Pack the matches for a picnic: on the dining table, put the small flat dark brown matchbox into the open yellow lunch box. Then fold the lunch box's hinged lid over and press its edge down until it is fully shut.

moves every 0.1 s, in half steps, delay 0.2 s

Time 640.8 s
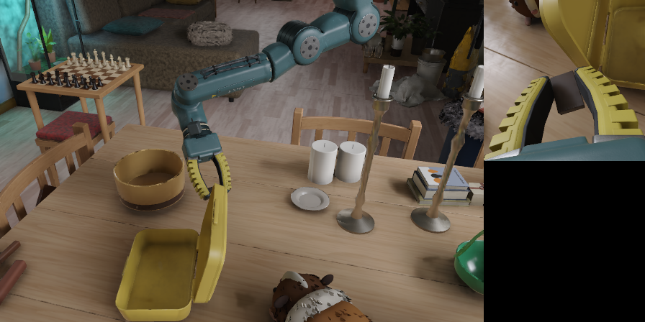C532 R486629416531563429408502461028e534563479

R438520415507532504500
R466526401506526503500
R487530402506520503500
R501526422504514504500
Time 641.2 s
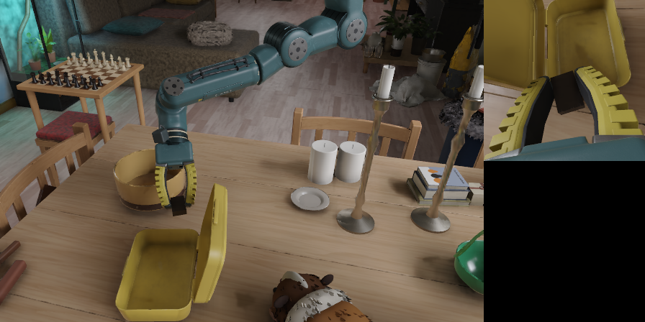C532 R467630405511568427401502486028e527562473

R503518446503510503500
R503510475
R503504489
hold
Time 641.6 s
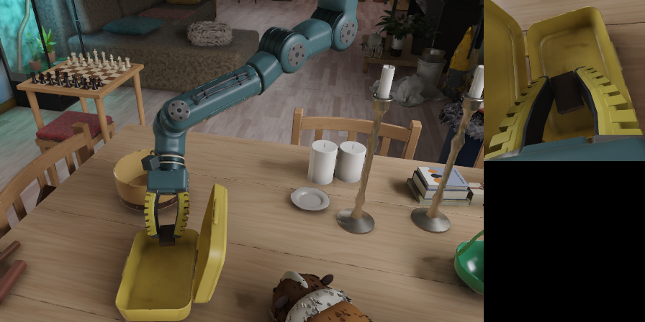C532 R466635388502570429400500497028e524563464

hold
hold
hold
R500524500
